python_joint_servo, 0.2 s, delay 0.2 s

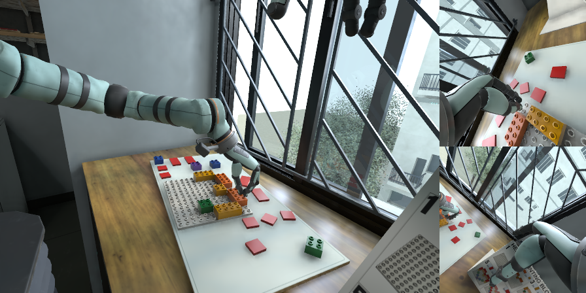R joints 128 79 -79 118 -119 102 -143, 470 -171 402, 0 0 -100, 100 0 0, 81, tips 13 -10 103, 18 89 104, 3 90 105. L joints 70 43 -59 94 70 -71 54, 588 70 79, 1 1 -100, -85 52 0, 0, tips 13 -34 105, 20 -44 106, 6 -44 106. Torso joints 188. Camera 296 -316 356, 47 82 -33, 88 -48 5
right.servo_j([2.243, 1.373, -1.373, 2.065, -2.080, 1.777, -2.489])
right.gripper.move(0.081)
right.move_thumb(0.013, -0.010, 0.103)
right.move_index(0.018, 0.089, 0.104)
right.move_middle(0.003, 0.090, 0.105)
left.servo_j([1.216, 0.756, -1.022, 1.643, 1.216, -1.237, 0.939])
left.gripper.move(0.000)
left.move_thumb(0.013, -0.034, 0.105)
left.move_index(0.020, -0.044, 0.106)
left.move_middle(0.006, -0.044, 0.106)
torso.move(0.188)

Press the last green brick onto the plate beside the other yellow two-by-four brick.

left.servo_j([1.332, 0.541, -1.057, 1.377, 1.235, -1.178, 0.702])
left.gripper.move(0.042)
left.move_thumb(0.013, -0.012, 0.105)
left.move_index(0.020, -0.067, 0.106)
left.move_middle(0.006, -0.067, 0.105)
